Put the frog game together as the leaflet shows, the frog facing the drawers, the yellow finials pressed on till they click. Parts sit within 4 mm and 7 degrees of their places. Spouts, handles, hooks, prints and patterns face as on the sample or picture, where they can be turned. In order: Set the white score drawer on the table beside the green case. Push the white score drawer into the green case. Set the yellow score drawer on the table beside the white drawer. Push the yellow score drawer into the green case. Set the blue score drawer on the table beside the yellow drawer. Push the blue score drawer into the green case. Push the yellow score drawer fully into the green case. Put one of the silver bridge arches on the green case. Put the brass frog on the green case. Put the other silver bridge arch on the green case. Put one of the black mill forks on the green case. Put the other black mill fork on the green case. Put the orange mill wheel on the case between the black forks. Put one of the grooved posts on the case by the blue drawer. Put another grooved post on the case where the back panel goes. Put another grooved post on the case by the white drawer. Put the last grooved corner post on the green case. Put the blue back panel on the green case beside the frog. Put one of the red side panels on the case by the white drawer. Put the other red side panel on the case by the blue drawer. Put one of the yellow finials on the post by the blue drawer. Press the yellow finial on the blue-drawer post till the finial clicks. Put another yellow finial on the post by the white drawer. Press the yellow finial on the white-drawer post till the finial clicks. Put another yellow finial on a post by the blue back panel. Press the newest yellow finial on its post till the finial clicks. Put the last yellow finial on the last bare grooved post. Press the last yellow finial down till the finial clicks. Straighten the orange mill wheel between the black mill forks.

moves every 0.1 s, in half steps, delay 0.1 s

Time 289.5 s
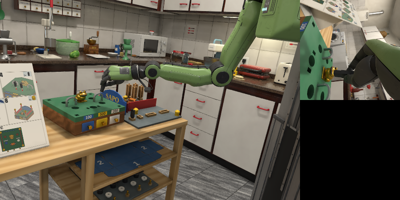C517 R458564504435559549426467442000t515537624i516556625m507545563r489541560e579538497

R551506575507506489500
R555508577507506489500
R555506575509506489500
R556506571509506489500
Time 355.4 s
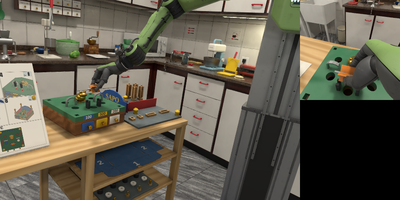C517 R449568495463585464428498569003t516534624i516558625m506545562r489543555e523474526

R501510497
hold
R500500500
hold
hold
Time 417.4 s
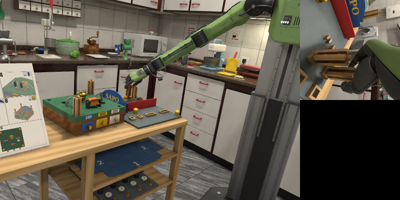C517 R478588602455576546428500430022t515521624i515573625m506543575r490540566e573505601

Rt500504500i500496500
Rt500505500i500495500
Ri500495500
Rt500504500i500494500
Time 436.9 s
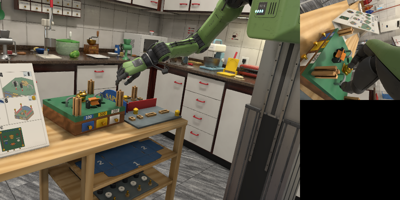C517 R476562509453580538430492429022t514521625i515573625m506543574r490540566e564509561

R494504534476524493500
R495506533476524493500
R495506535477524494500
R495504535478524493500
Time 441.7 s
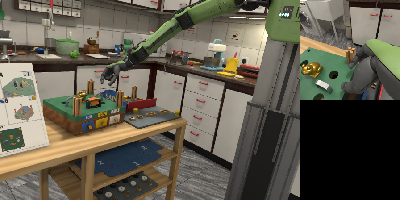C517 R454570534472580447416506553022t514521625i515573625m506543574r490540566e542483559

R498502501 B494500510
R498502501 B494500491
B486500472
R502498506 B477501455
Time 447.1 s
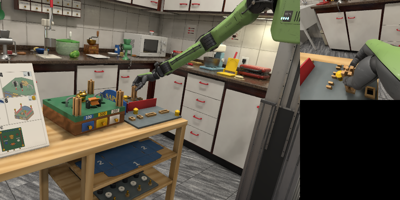C517 R488588593454576455430500572005t516533624i515563625m506543570r490540563e584508585

Rm500500497r500500497
R500494500
R500482500501500498500m500500497r500501497
R500468500500500497500
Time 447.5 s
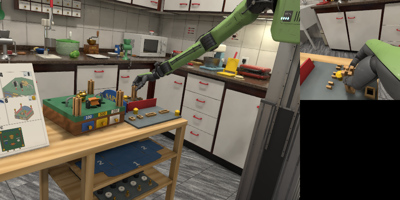C517 R488587593454576455430500572005t516534624i515564625m507544567r490541559e584507585

R500454503498500496500
R499444510497498495500i505472488m500501498r500501499
R495438527494496495500
R489432543490492496500
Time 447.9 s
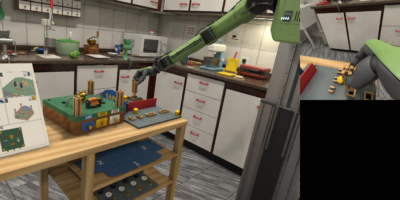C517 R488578594456577455430502572005t516534624i515564625m507544564r490542557e584497592

R485426553488490495500
R484422552487490494500
R485422545485490493500
R485422535485492493500
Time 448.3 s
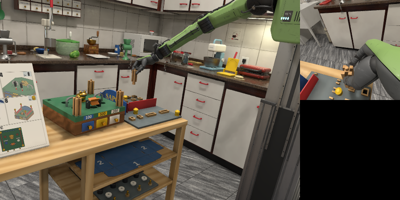C517 R485563604462575445426511566005t515534624i518564625m507545563r490542557e578482596

R485426524488492492500
R487432515491494492500
R488442508492496491500
R490454502492496491500
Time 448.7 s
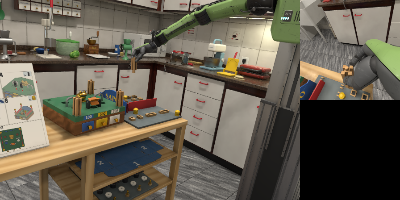C517 R482547610470571437423521561005t515534624i518564625m507545563r490542557e571472595

R494476500t505527488r500501499
hold
hold
hold
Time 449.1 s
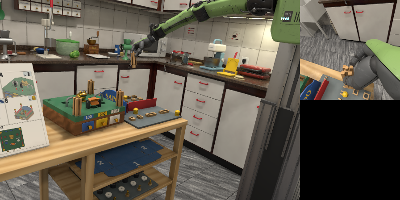C517 R481541610474570434423527558005t515534624i518564625m507545563r490543556e569469594

B501500501
B507500504
B517500509
R497500497501500498500 B528500515
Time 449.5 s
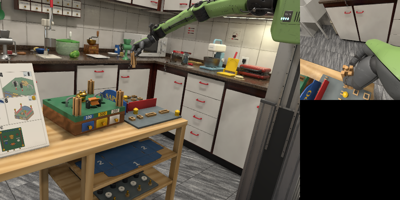C517 R480540609474570434423526558005t516534624i518564625m507545563r490543556e568469593

Rt506527488 B538501522
R492500490 B547501527
R495500490 B554502529
B560502531
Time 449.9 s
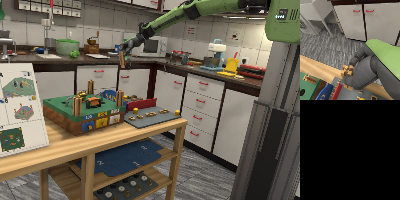C517 R462541590478570433420527554005t517534624i518564625m507545563r490543556e550469579

B564502533
B567502534
B568503535
B566503534
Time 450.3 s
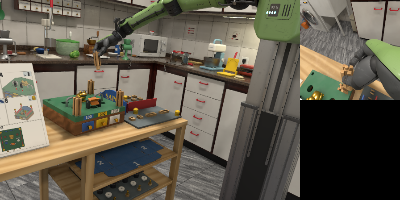C517 R433541554485571431415527546005t518534624i518564625m507545563r490543556e522469551

B563502531
B558502527
B553502525
B545501522
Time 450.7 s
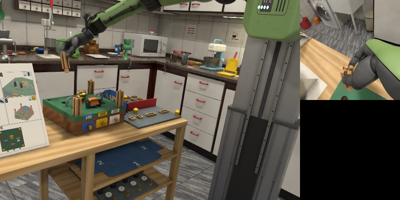C517 R407541513492571430411527537005t518534624i518564625m507545563r490543556e496469520

B536501517
R503498505 B526501513
B515501507
hold
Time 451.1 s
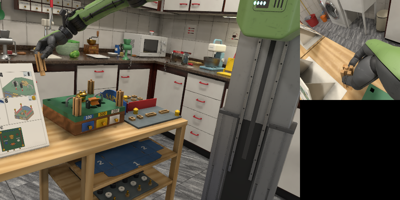C517 R393541489496571430409527532005t518534624i518564625m507545563r490543556e482469501

hold
hold
hold
hold
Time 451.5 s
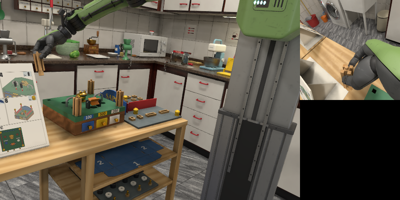C517 R393541489496571429409527532005t518534624i518564625m507545563r490543556e481469500

hold
hold
hold
hold
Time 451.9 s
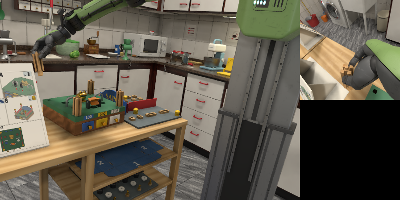C517 R393541488496571429409527532005t518534624i518564625m507545563r490543556e481469500

hold
R499498498 B500500500
R500486500e500488500
R502468499e500470500
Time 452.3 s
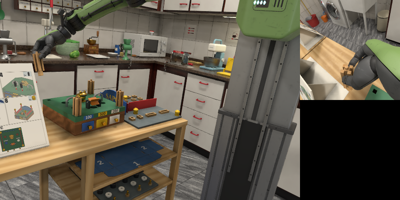C517 R393541488496571429409527532005t518534624i518564625m507545563r490543556e481469500

R502454499e500456500
R503450498e500454500
R502452499e500456500
R503462501t503526489e501460502
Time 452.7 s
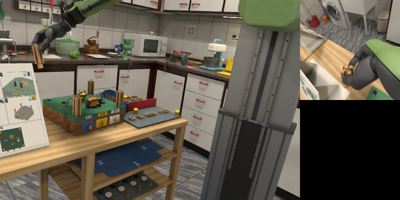C517 R393532488496571429409527532005t518534624i518564625m507545563r490543556e481460500

R503478501e501476502
hold
hold
hold
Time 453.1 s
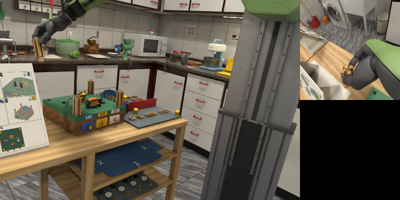C517 R393527488496571429409527532005t518534624i518564625m507545563r490543556e481455500

hold
hold
R503520505505506501500
R507542515511514503500
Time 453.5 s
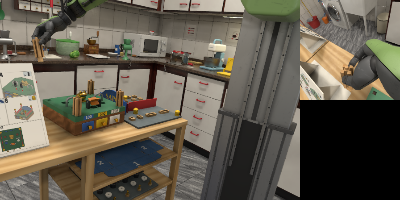C517 R393527488496571429409527532005t518534624i518564625m507545563r490543556e481455500

R509552530514518503500
R510552540515522505500
R511550542516522507500
R511544538517522506500
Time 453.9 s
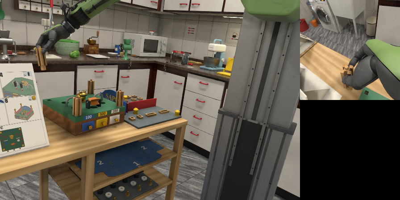C517 R394537494485577437413521546005t518534624i518564625m507545563r490543556e484457502

R510536529519520508500
R510530520517520509500
R510526508515518510500
R512524504512518509500
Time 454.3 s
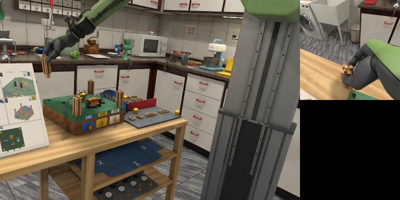C517 R396546501472582451421509560005t518534624i518564625m507545563r490543556e486459504

R511526503506514510500
R508532502502506511500
R507540500498502508500
R505546501497500507500
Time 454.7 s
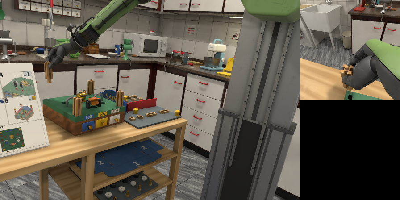C517 R398552503461582459427500568005t518534624i518564625m507545563r490543556e490466506

R503548501499498505500
R502548499500498504500
R502544499500500504500
R502538499
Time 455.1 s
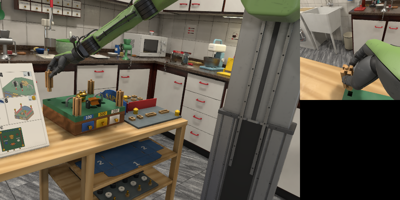C517 R398562503458580457426497568005t518534624i518564625m507545563r490543556e495481504

R502530499
R502522499501500502500
hold
R500502500
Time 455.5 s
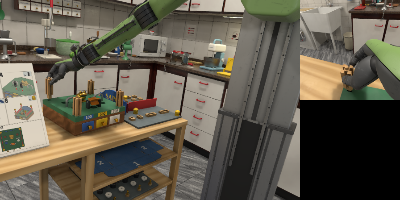C517 R399569503457580458426496568005t518534624i518564625m507545563r490543556e496490497

Ri503471487
hold
hold
R502502499
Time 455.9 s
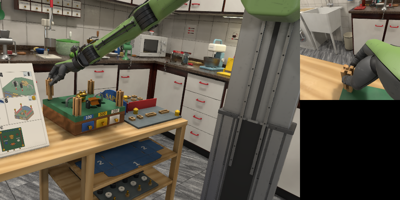C517 R399570503457580458426496568005t519534624i515563625m507544563r490543556e496490497

R502504499
R502506499t500526489
R502506499
R500506500
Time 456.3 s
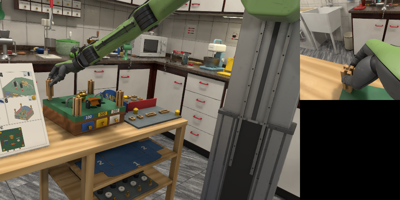C517 R399570502457580458426496568005t519534624i515563625m507544563r490543556e496491496

R500508500
hold
hold
hold
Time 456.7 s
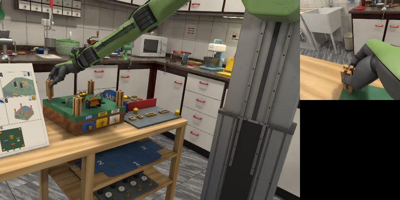C517 R399571502456579458427495568005t519534624i515563625m507544563r490543556e496492494

R500502500501486502500t498526489
R502496499501474506500
R498496501501482506500
R493496504501494506500
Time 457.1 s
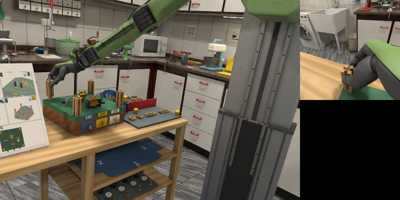C517 R399570502459579454421493560005t517534624i515563625m507544563r490543556e495493493

hold
hold
hold
hold
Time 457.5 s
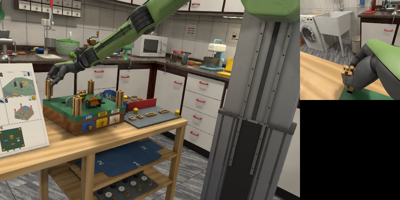C517 R398570503458578454419490558005t516534624i515563625m507544563r490543556e494494490

R499500498497510495500
R501500497495520491500
R502502496496516493500
R503504498
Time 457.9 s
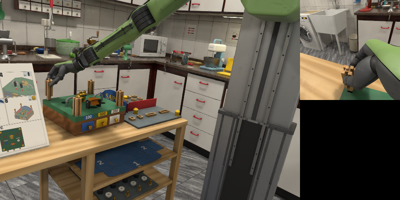C517 R398570503457578455423494564005t516534624i515563625m507544563r490543556e495492493

R502506499500500500500
hold
R500504500
hold
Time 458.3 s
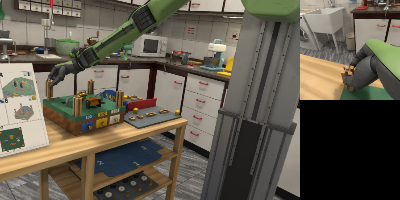C517 R398571502456578456425495566005t516534624i515563625m507544563r490543556e495493493

hold
R498510501503502501500
R498518501503504501500
R505528497503506498500
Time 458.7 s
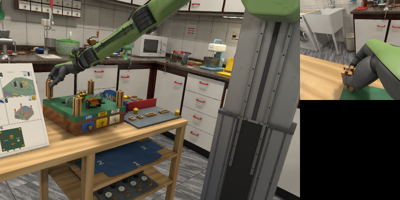C517 R398571503456578457425494566005t516534624i515563625m507544563r490543556e495494491

R511536491504506495500
R512538493
R512540493t501527488i505473488
R514542492500500496500
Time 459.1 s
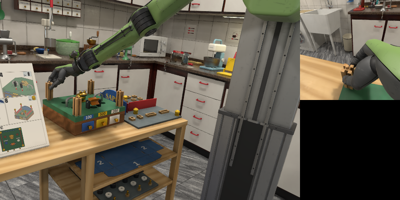C517 R399574502454579460427493568004t517535623i515563625m507544563r490543556e494496487

R513538490
R513534490501502495500
R513534490
hold
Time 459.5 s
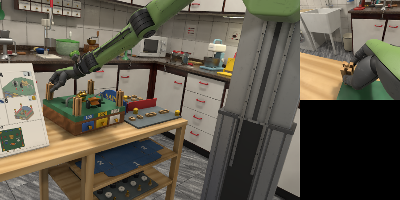C517 R400577501455580460427493568003t518537623i517565625m507544563r490543556e493497484

hold
hold
R500512500497500499500t500518493i501477492
R492498507496498505500t500506498i500492498
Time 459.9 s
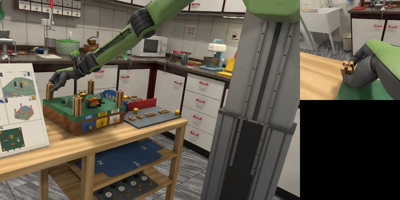C517 R400577501455580461427493568003t518537622i517565625m507544563r490543556e493498483

R492496507496498505500t501500500i501501500
R496498500t501499499i503502500
Rt499498500i501503500
Rt500498500i501503500
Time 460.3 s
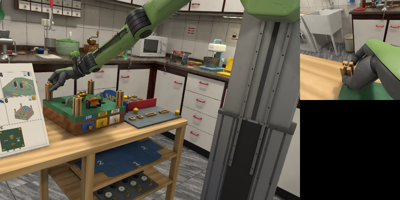C517 R399577502453578458427492568008t518533623i517568625m507544563r490543556e491497481

Rt498491501i499505500m500499505r500498504
Rt497491501i498505500m500500506r500499505
R500500500t498492501i498502500m500500506r500499506
R500492500i499498500m500500506r500499506e503492505
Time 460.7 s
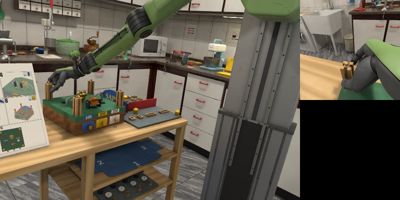C517 R399576502453578458427492568018t516525624i516574625m507544568r490542560e491497481

R500478500t499498500i499497500e503480505
R503472501t499499500m500500503r500499503e501472502
R502480499e500480500
R502494499m499500501r500500501e500494500
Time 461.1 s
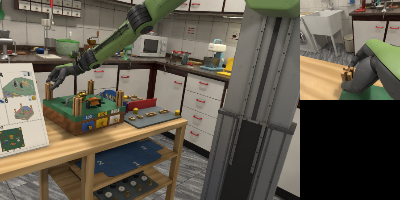C517 R399572502453578458427492568020t515523624i515571625m507544573r490540565e491494482

Rr500500501
Rm500500501
hold
hold
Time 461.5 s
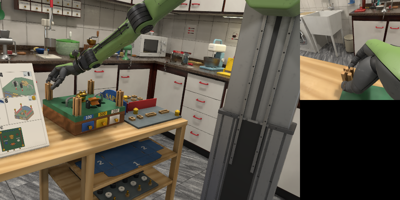C517 R399572502454578458427492568020t515523624i515571625m506544574r490540566e491493481

R500496500
R500492500499498498500
R500488500
R501484502500500496500e518486545
R500476500500500496500e519476559
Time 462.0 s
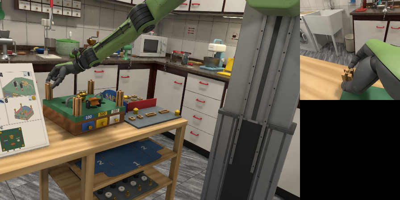C517 R399571502455578457426493567020t515523624i515571625m507544574r490540566e493492485

R502470499501498495500e516466562
R497456502505498497500
R496450505511494496500
R496454505520490498500
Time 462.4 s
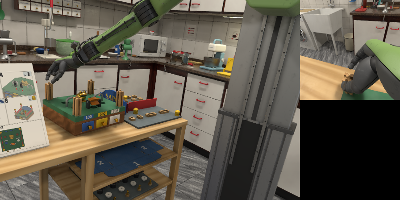C517 R398564503457580459425495566020t515523624i515571625m507544574r490540566e496485498

R496462505526486496500
R493466504528482497500
R494470501528482497500
R496474498528482497500
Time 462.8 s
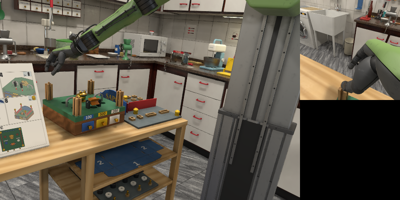C517 R397555504463588470419485557020t515523624i515571625m507544574r490540566e494474504

R498476497528482497500
R500478496527482495500
R500480493526482496500
R501484490523484496500
